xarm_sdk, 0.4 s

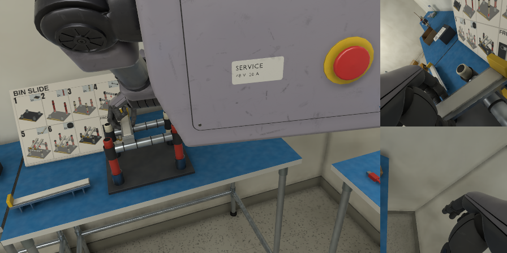R 606 -246 1098, -6 -19 -98, 86 -50 4, 96, tips 15 -12 123, 26 105 124, 5 106 125, -16 106 122, -40 102 103. L 553 331 1025, -20 -5 -98, 22 -98 1, 30, tips 15 -24 124, 22 -70 125, 5 -70 125, -12 -43 56, -28 -40 51. Base. Camera -366 105 1558, 85 1 -53, -5 -99 -9
right.set_servo_cartesian([606.1, -246.1, 1098.5, 177.5, 11.5, 59.2])
right.set_gripper_position(850)
right.move_thumb(15.0, -12.1, 123.1)
right.move_index(25.9, 105.4, 124.4)
right.move_middle(5.0, 106.3, 125.3)
right.move_ring(-16.1, 106.2, 121.7)
right.move_little(-39.7, 102.0, 103.2)
left.set_servo_cartesian([552.8, 331.5, 1025.4, 179.7, 12.1, 12.7])
left.set_gripper_position(267)
left.move_thumb(14.7, -24.4, 124.0)
left.move_index(22.5, -69.5, 125.2)
left.move_middle(5.0, -69.6, 124.9)
left.move_ring(-11.7, -42.6, 55.7)
left.move_little(-27.7, -40.0, 50.6)
base.move(0.0, 0.0, 0.0)

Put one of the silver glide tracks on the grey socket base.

right.set_servo_cartesian([606.2, -245.9, 1098.5, 177.5, 11.5, 59.2])
left.set_servo_cartesian([548.6, 331.0, 1006.5, 179.7, 12.1, 12.7])
left.set_gripper_position(139)
left.move_thumb(17.0, -51.9, 115.1)
left.move_index(21.5, -54.6, 121.2)
left.move_middle(5.0, -55.6, 120.0)
left.move_ring(-11.6, -42.6, 55.7)
left.move_little(-27.5, -40.1, 50.5)
